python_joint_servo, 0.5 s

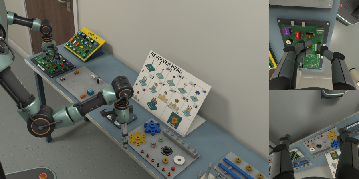R joints 21 21 93 22 -114 -89, 509 -357 244, 0 0 -100, 0 100 0, 126, tips 0 -75 146, 12 74 147, -12 74 147. L joints -24 47 94 45 -68 29, 306 481 66, 3 1 -100, -90 -43 -3, 9, tips 0 13 145, 12 -13 146, -12 -12 147. Torso joints 926. Base. Camera 229 -1244 1245, 27 72 -64, 95 -30 6
right.servo_j([0.375, 0.367, 1.616, 0.376, -1.988, -1.553])
right.gripper.move(0.126)
right.move_thumb(0.000, -0.075, 0.146)
right.move_index(0.012, 0.074, 0.147)
right.move_middle(-0.012, 0.074, 0.147)
left.servo_j([-0.412, 0.822, 1.644, 0.785, -1.183, 0.507])
left.gripper.move(0.009)
left.move_thumb(0.000, 0.013, 0.145)
left.move_index(0.012, -0.013, 0.146)
left.move_middle(-0.012, -0.012, 0.147)
torso.move(0.926)
base.move(0.000, 0.000, 0.000)

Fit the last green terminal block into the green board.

right.servo_j([0.376, 0.367, 1.615, 0.374, -1.988, -1.553])
left.servo_j([-0.654, 1.091, 1.420, 1.192, -0.826, 0.275])
left.gripper.move(0.000)
left.move_thumb(0.000, 0.005, 0.142)
left.move_index(0.012, -0.008, 0.144)
left.move_middle(-0.012, -0.005, 0.144)
base.move(0.000, 0.000, -0.001)
